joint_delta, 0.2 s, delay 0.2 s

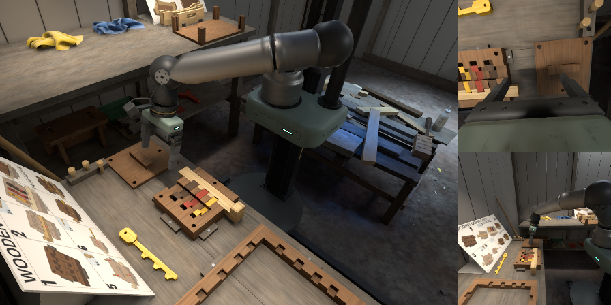R joints 130 -62 99 108 77 67 124, 578 -17 81, 22 0 -98, 0 -100 0, 106. Torso joints 482. Base. Camera 911 508 622, -58 -49 -66, -68 73 6

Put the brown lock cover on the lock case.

R573507512534564472372500 B500500500
